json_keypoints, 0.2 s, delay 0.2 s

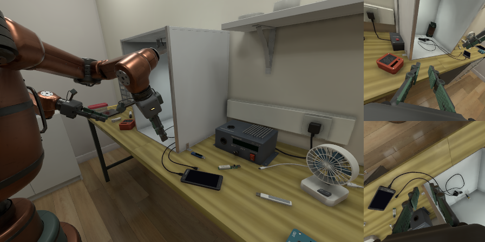R 376 -450 123, 40 -3 -92, 62 75 25, 36. L 487 -54 124, 39 -81 -44, -90 -44 0, 28. Camera -140 -737 393, 87 33 -36, 33 -94 -7
{"right": {"points": [328.4, -446.4, 232.9, 359.0, -470.8, 116.1, 393.7, -429.0, 129.8]}, "left": {"points": [439.6, 42.8, 177.1, 465.2, -64.4, 124.0, 508.3, -43.3, 123.8]}}

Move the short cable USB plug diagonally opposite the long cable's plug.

{"right": {"points": [368.5, -419.2, 210.1, 423.8, -424.4, 100.1, 458.1, -391.9, 130.1]}, "left": {"points": [439.5, 42.9, 177.3, 465.1, -64.4, 124.2, 508.2, -43.2, 123.9]}}
